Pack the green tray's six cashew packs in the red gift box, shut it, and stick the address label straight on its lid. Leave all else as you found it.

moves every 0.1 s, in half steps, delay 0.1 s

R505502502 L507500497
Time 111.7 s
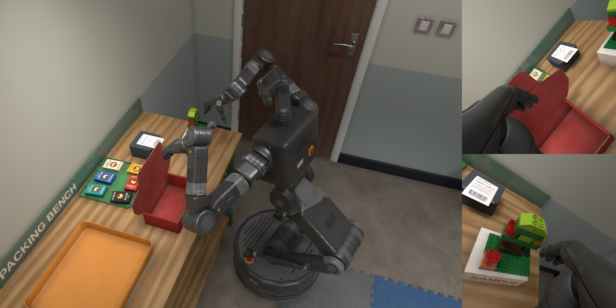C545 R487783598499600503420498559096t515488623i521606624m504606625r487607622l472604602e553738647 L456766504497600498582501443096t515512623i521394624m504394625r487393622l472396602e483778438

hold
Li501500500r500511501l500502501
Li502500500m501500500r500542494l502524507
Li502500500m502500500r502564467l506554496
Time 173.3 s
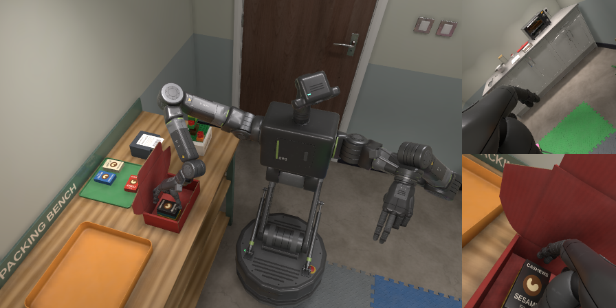C545 R441806485494598481405500531092t515493625i524600625m507600625r490540566l479539559e454717546 L614724402492598480546521586096t515512623i524394624m506394625r490460566l479461560e693740448

R523412487511496500500
R524396489511496500500i500499500m500499500
R524390491510496498500t500505501i500497501m500497500r500500499l500500499
R521388492508496499500t500499500i500499500m500499500l501500500
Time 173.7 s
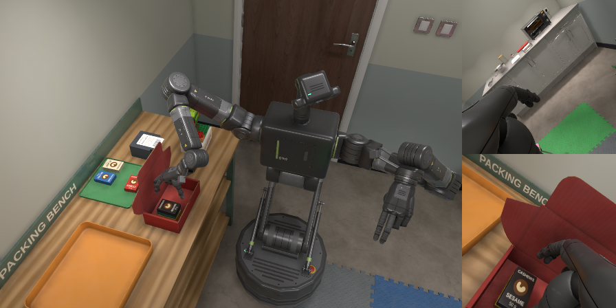C545 R445787484494599489404498527091t515494625i524599625m507600625r490540566l478539560e460706547 L614725402492598480546521586096t515512623i524394624m506394625r490460566l479461560e693740449

R516388496506496500500t500504501i500498500m500498500l500500499
R504388500506496500500t500498499i500501499m500501500r500500501l500500501
R495390504507496497500
R479394512507496497500t500498499
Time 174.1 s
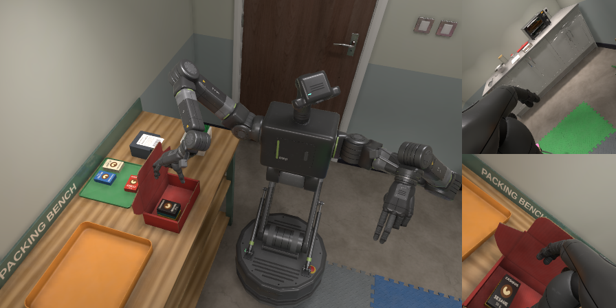C545 R447764485495600494403497524087t515496625i524598625m506598625r490540566l478539559e468696553 L614725402492598480546521586096t515512623i524394624m506394625r490460566l479461560e693740448

R461402521507496497500i500501500
R441420531507496497500
R425442539507496497500
R413466546506496498500
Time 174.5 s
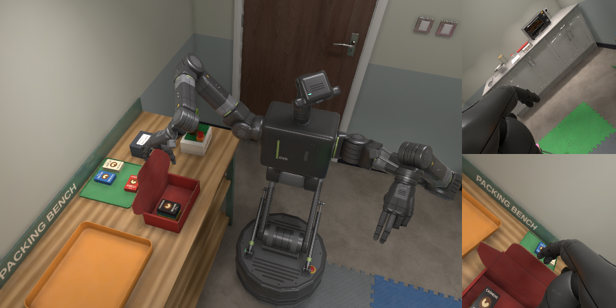C545 R437746491498600499402499521090t515494624i524600625m507599625r490540567l478539560e472694561 L614724402492598480546521586096t515512623i524394624m506394625r490460566l479461560e693740448

R408486550506496498500
R410506551506496498500
R412522551506498498500
R417536551504498500500
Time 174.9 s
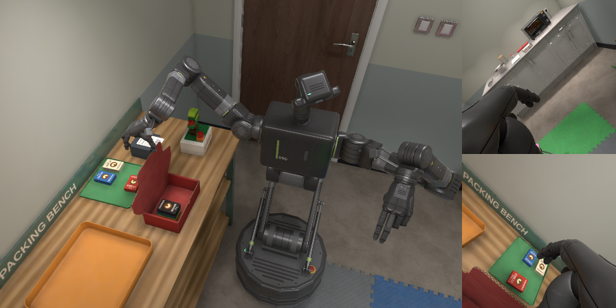C545 R415745504501600503402501518090t515494624i524600625m507599625r490540567l478539560e468704571 L614724402492598480546521586096t515512623i524394624m506394625r490460566l479461560e693740449

R419546552504500500500
R428556553504500500500e473564523
R432562552506500500500e477556517
R438566551506500500500e477554513
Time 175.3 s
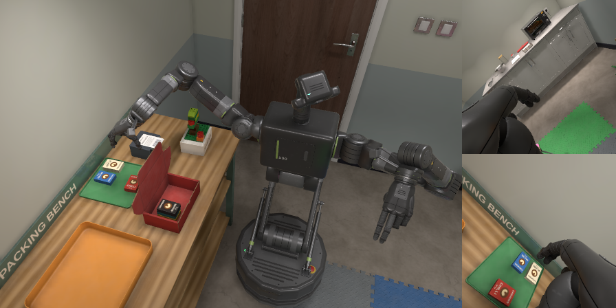C545 R401754515502600506402501518090t515494624i524600625m507599625r490540567l478539560e465711576 L614725402492598480546521586096t515512623i524394624m506394625r490460566l479461560e693740449

R442570550e476554509
R446578550504502500500e476552505
R449578552504502500500e475548497
R455580549504502500500
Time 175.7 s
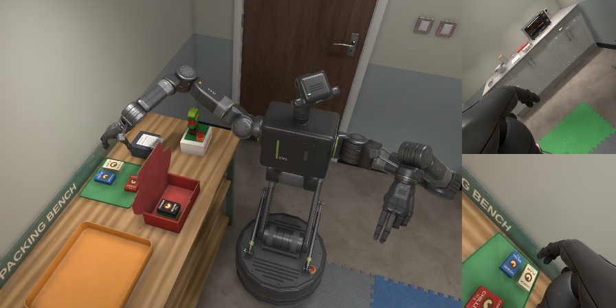C545 R387771528503599510402501518090t515494624i524600625m507599625r490540567l478539560e465718580 L614724402492598480546521586096t515512623i524394624m506394625r490460566l479461560e693740449

R457582549504502500500
R458584548504504500500
R458586548504504499500
R464588546506502498500
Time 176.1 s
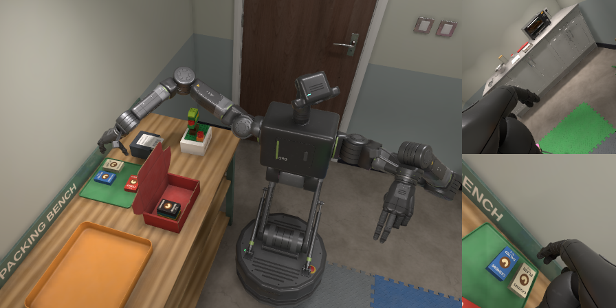C545 R378787538504599513402501520090t515494624i524600625m507599625r490540567l478539560e464721581 L614724402492598480546522586096t515512623i524394624m506394625r490460566l479461560e693740448

R469592542
R474592538506502500500
R480592531506502500500
R491586521506500498500
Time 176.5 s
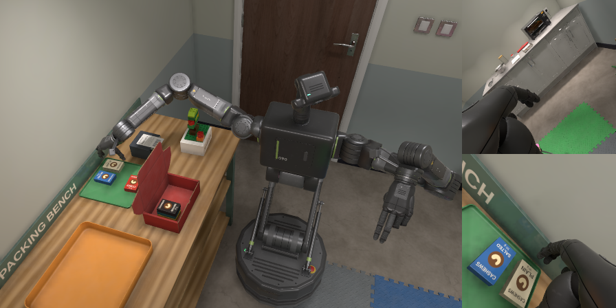C545 R370805549505598517403501522090t515494624i524600625m507599625r490540567l478539560e460726579 L614724402492598480546522586096t515512623i524394624m506394625r490460566l479461560e693740448

R501570508505500496500
R510548494
R518528485
hold
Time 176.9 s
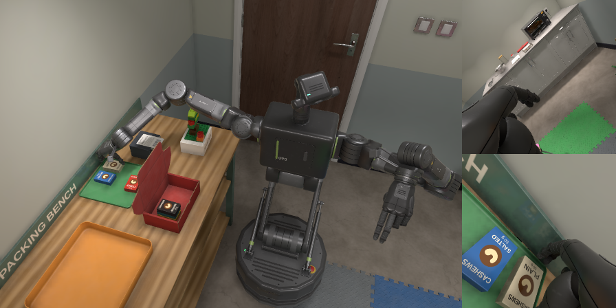C545 R366816554506598520403501525090t515494624i524600625m507599625r490540567l478539560e456732575 L614724402492598480546521586096t515512623i524394624m506394625r490460566l479461560e693740448

hold
R525510476500494496500
hold
R523512476
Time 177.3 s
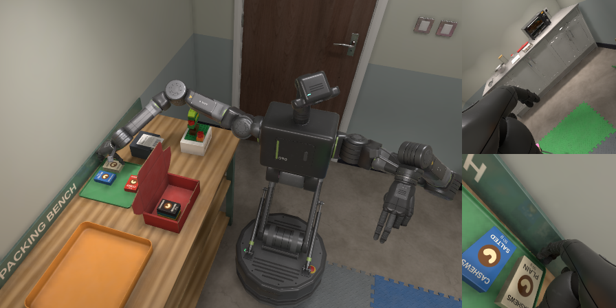C545 R366816554505598520403500525090t515494624i524600625m507599625r490540567l478539560e456732575 L614724402492598480546521586096t515512623i524394624m506394625r490460566l479461560e693740449

R523520476
R523534472
R525542471500492496500
R526542473
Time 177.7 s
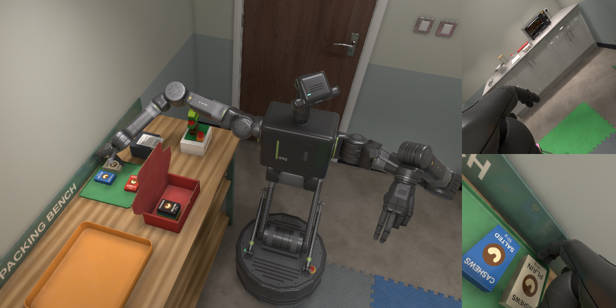C545 R366819553505598520403500525090t515494624i524600625m507599625r490540567l478539560e456733575 L614724402492598480546521586096t515512623i524394624m506394625r490460566l479461560e693740448

R525534476t500505500i500494500m500495500
R524526478
Rt500505500i500495500m500495500
Rt500499500i500499500m500495500
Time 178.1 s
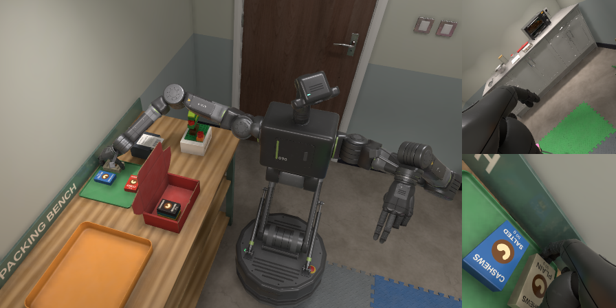C545 R366823553505598521403500524083t515498624i524595625m506595625r490540567l478539560e455736573 L614724402492598480546521586096t515512623i524394624m506394625r490460566l479461560e693740448

R526512477t500503500i500498500m500499500r500500499
Rt500508501i500496501m500498500r500500498l501500499
Rt500514501i499494501m500497500r500500497l501500497
R526512477t500514501i499493501m500495500r500500497
Rm500494500r500500497l501500497
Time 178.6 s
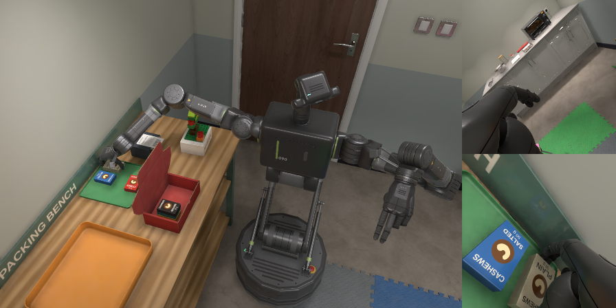C545 R366823553505598521403500524080t515499624i524594625m506594625r490540564l479539558e455736573 L614724402492598480546521586096t515512623i524394624m506394625r490460566l479461560e693740448

Rr500500497l501500497
Rt501512501r500500497
R527514477r500500497l500500498
Rr500500497l500500498
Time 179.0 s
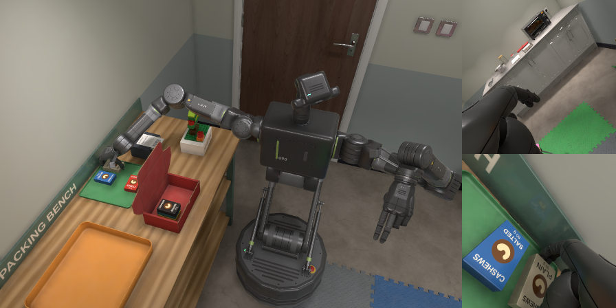C545 R366824553505598521403500524079t515500624i524593626m506594625r490540561l480539555e455736573 L614724402492598480546521586096t515512623i524394624m506394625r490460566l479461560e693740448

hold
Ri500493501r500501498l500501498
hold
R526510477
R524490478r499501498l500501499
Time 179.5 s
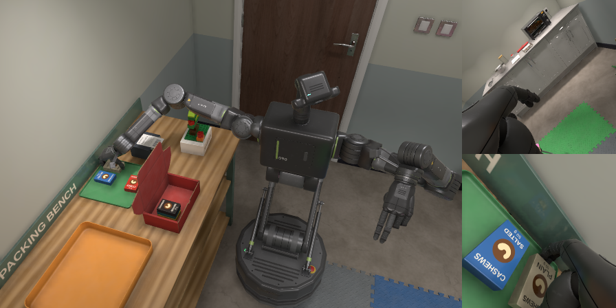C545 R367824553505598521403500524079t515500624i524594626m506594625r491541558l479540552e455736573 L614724402492598480546521586096t515512623i524394624m506394625r490460566l479461560e693740448

R524466478
R528446472497494497500
R537436462494492496500
R546424452r500502499l500501499
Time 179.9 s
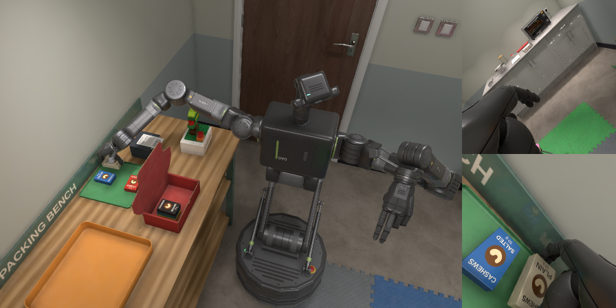C545 R367814551504598520403500524079t515500624i524593626m507594625r490542556l478541551e456732575 L614724402492598480546521586096t515512623i524394624m506394625r490460566l479461560e693740448

R552416446497494497500
R555412443
R553410443497496497500
R555412443
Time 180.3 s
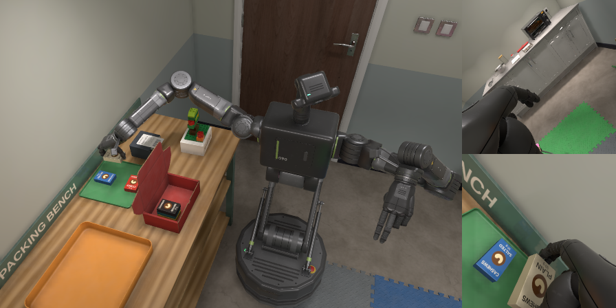C545 R375796543504598518402500522079t515500624i524593626m507594625r490543555l478542551e461724579 L614724402492598480546521586096t515512623i524394624m506394625r490460566l479461560e693740449

R555412443497496497500
R556414444
R556414444
R558414444
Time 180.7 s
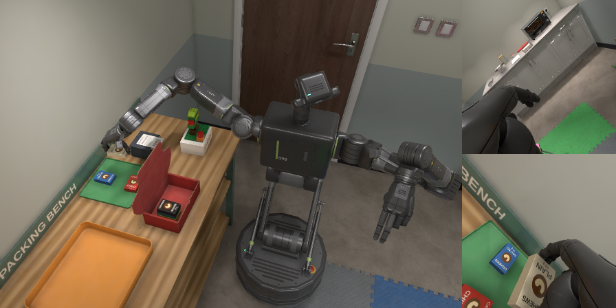C545 R387775531505599516402501520079t515500624i524593626m507594625r490543555l478542551e464719580 L614724402492598480546521586096t515512623i524394624m506394625r490460566l479461560e693740448

R560418443497498497500
R563420442
R565424441e484496470
R572428441e487488466
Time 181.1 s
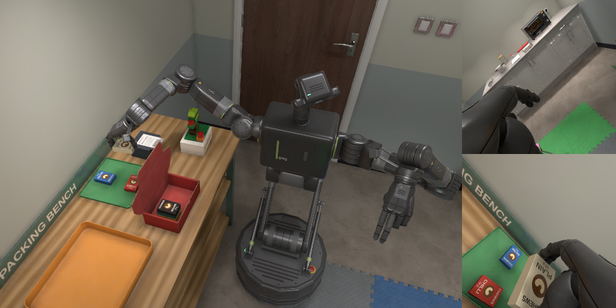C545 R398760522505599515402502519079t515500624i524593626m507594625r490543555l478542551e464717578 L614724402492598480546521586096t515512623i524394624m506394625r490460566l479461560e693740448

R575430439497500497500e492484467
R581438437
R585444437e505468468
R592456439499500496500e516460470
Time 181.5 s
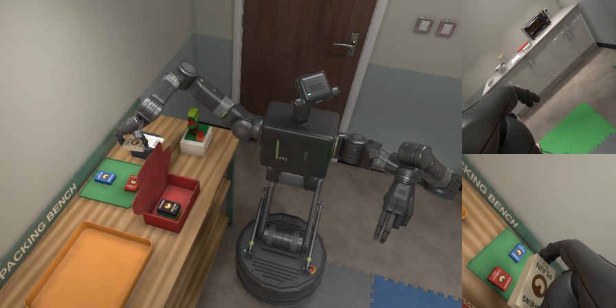C545 R413747510506599515402503519079t515500624i524593626m507594625r490543555l478542551e466708572 L614725402492598480546521586096t515512623i524394624m506394625r490460566l479461560e693740448

R597468439e513468472
R600490443497502497500e500488478
R600510449497504499500
R593540458499504498500
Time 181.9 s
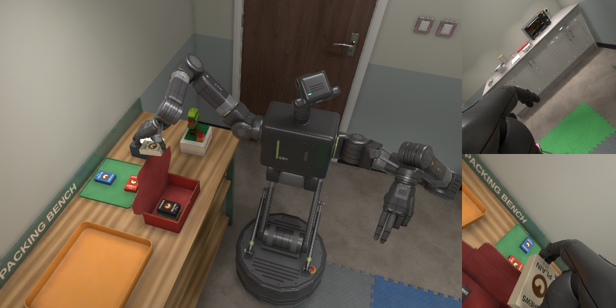C545 R433743499507599514402504519079t515500624i524593626m507594625r490543555l478542551e472696564 L614724402492598480546521586096t515512623i524394624m506394625r490460566l479461560e693740449

R584564468499504498500
R565584479499504498500
R548596492499506498500
R530606501500506500500
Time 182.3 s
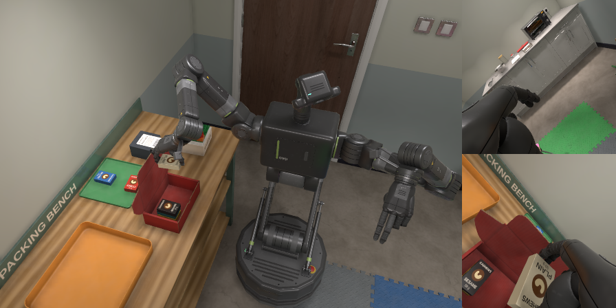C545 R448758494508599515403504522079t515500624i524593626m507594625r490543555l478542551e473693556 L614725402492598480546521586096t515512623i524394624m506394625r490460566l479461560e693740448

R520610507500504500500
R512610510500504500500
R507608512503506501500
R501604515
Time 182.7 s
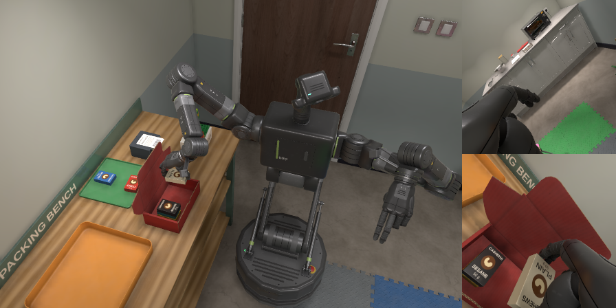C545 R451781497508598516403504525079t515500624i524593626m507594625r490543555l478542551e466698552 L613724402492598480546521586096t515512623i524394624m506394625r490460566l479461560e693740448

R499600515503504501500e451576517
R498580511501504502500e459570522
R498558507501504502500
R502528499
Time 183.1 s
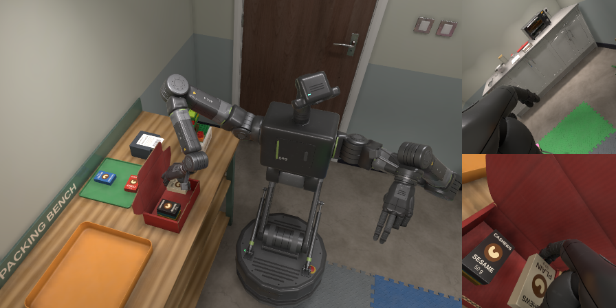C545 R450800501507598518404502528079t515500624i524593626m507594625r490543555l478542551e459708547 L613725402492598480546521586096t515512623i524394624m506394625r490460566l479461560e693740448

hold
hold
hold
hold
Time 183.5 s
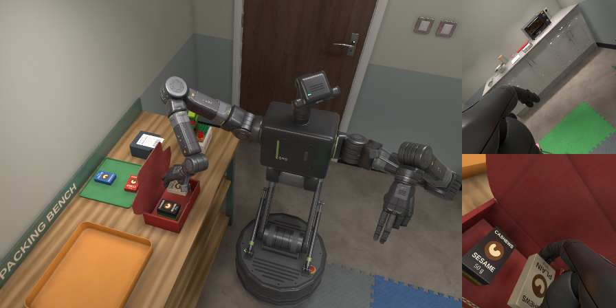C545 R450802502507598518404502528079t515500624i524593626m507594625r490543555l478542551e457710546 L614724402492598480546521586096t515512623i524394624m506394625r490460566l479461560e693740448

hold
R503500492
R502500495
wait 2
R505500492
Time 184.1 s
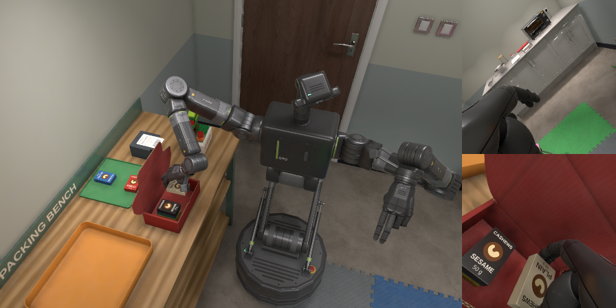C545 R449802502507598518404502528079t515500624i524593626m507594625r490543555l478542551e457710547 L614725402492598480546521586096t515512623i524394624m506394625r490460566l479461560e693740448

hold
R504512494500502500500
R501532502503504501500
R499556509503506501500
R496570512503506501500
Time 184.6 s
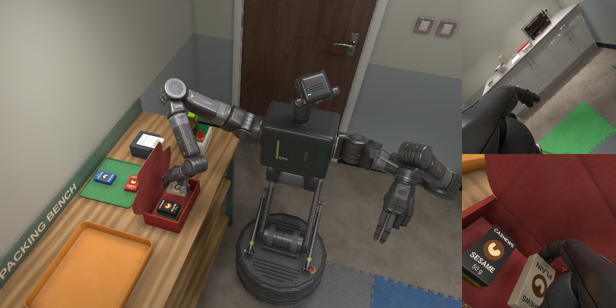C545 R449806503507598519404501529079t515500624i524593626m507594625r490543555l478542551e456712546 L614724402492598480546521586096t515512623i524394624m506394625r490460566l479461560e693740448

R497570510503506501500
R501558502
R504544494501502502500
R505536492
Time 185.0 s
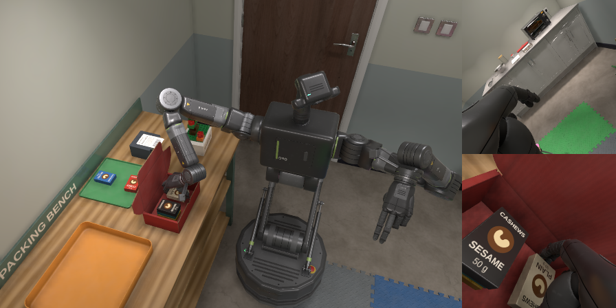C545 R448819506507598520405501532079t515500624i524593626m507594625r490543555l478542551e452720542 L613724402492598480546521586096t515512623i524394624m506394625r490460566l479461560e693740448

R506528493t500506501i500497500m500497500
R504516494t500501500i500499500m500499500
R504506494t500499500i500501500m500501500
Rt500499500i500502500m500502500
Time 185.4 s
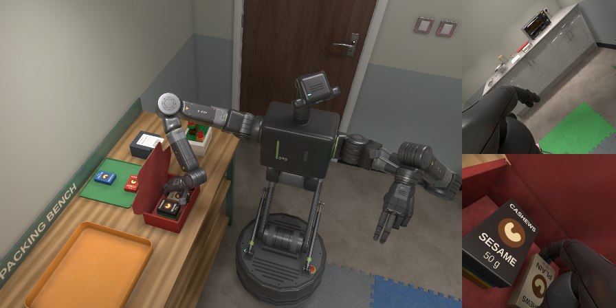C545 R447823506507598520405500532082t515498624i524594626m507594625r490543555l478542551e451723539 L614725402492598480546521586096t515512623i524394624m506394625r490460566l479461560e693740448

Rt500498500i500503500m500503500
R506502493t500498500i500503500m500503500
Rt500496500i500504500m500505500r500498504l500499503
hold
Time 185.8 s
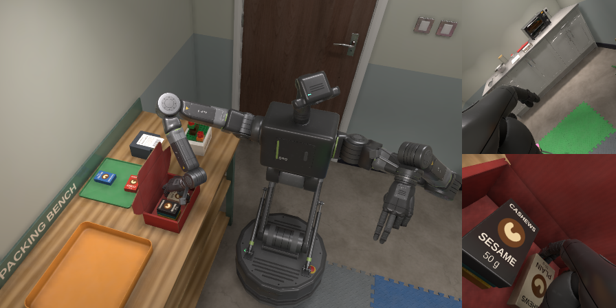C545 R448823506507598520405500532087t515496624i524598626m507597625r490543555l478542551e451723539 L614725402492598480546521586096t515512623i524394624m506394625r490460566l479461560e693740448

R504500494r500498507l501498506
R506482493r500500504l500499503
R507456491r500500503l501498503
R508430482495500498500r500500502l501499503e512474566
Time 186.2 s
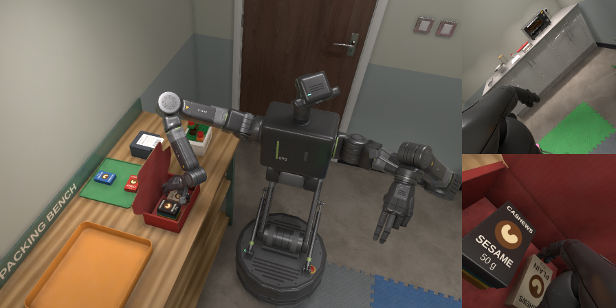C545 R448821506507598520405500532093t515493624i524600626m507601625r490541562l478540556e451723540 L613725402492598480546521586096t515512623i524394624m506394625r490460566l479461560e693740448

R511412472492498497500r500500502e519464568
R514398463492498497500r500500502e524462562
R513394456493500498500t500501500m500499500r500499502l500500501
R510392453t500505501i499498500m500498500
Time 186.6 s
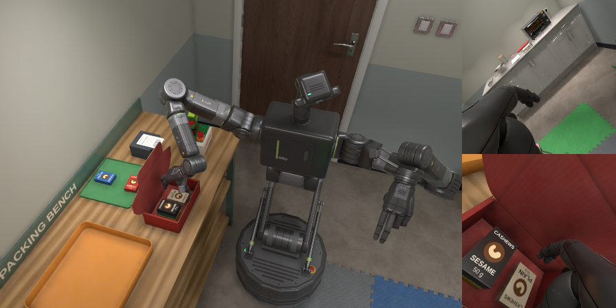C545 R449802501508598515405503530093t515493624i524600626m507601625r490541565l479539559e456713547 L614725402492598480546521586096t515512623i524394624m506394625r490460566l479461560e693740448

R508392454497500499500t500501500i500499500m500499500l500500501
R504392455497500499500
R500390455i500501500
R492390458497500499500
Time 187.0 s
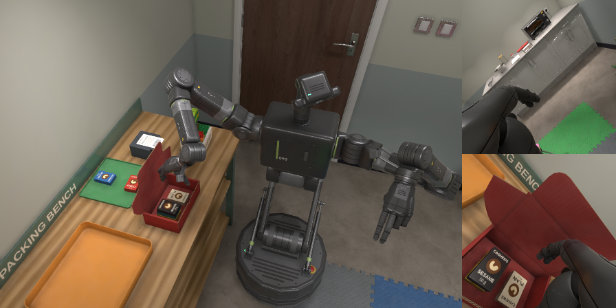C545 R450779493509599513405505530090t515495624i524599626m507599625r490540566l479539560e463701548 L614725402492598480546521586096t515512623i524394624m506394625r490460566l479461560e693740448

R488390462497498499500
R476394466496498501500
R463398471
R442408483499498503500
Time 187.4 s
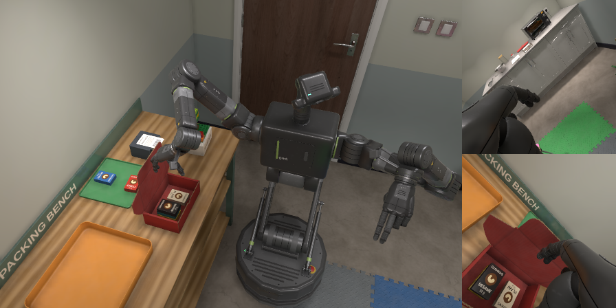C545 R445757486509599512404505529090t515494624i524599626m507599625r490540566l479539560e470694548 L614725402492598480546521586096t515512623i524394624m506394625r490460566l479461560e693740448

R425422494497496503500
R408448512497496503500
R402472524499496503500
R398498535500496504500
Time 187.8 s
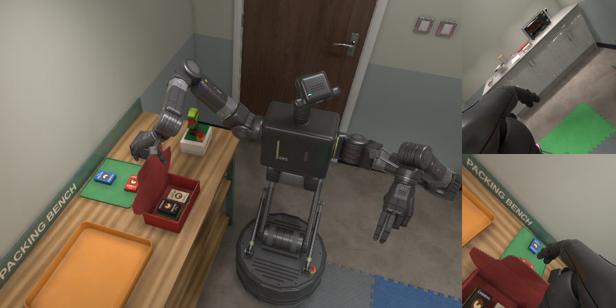C545 R428743487507599511404504527090t515494624i524599626m507599625r490540566l479539560e471693550 L614725402492598480546521586096t515512623i524394624m506394625r490460566l479461560e693740448

R401514538
R405532543501498504500
R411542542501498504500
R416554545
